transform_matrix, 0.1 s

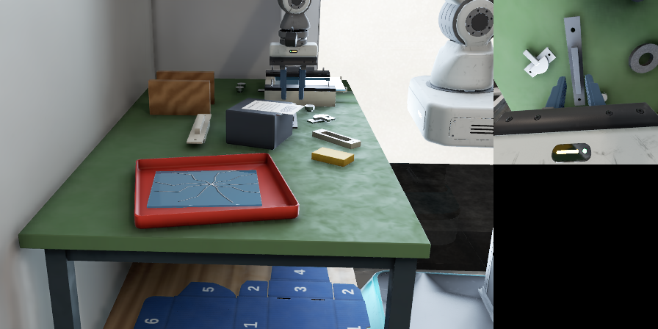R 469 74 60, -1 0 -100, 100 5 -1, 30. Base. Camera 435 1506 402, 9 -93 -34, -99 -10 0
matrix: -0.052 0.999 -0.010 0.469 0.999 0.052 -0.002 0.074 -0.002 -0.010 -1.000 0.060; gripper: 0.030
base: 0.000 0.000 0.000

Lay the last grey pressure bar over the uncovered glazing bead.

matrix: -0.055 0.998 -0.010 0.469 0.999 0.055 -0.001 0.074 -0.001 -0.010 -1.000 0.057
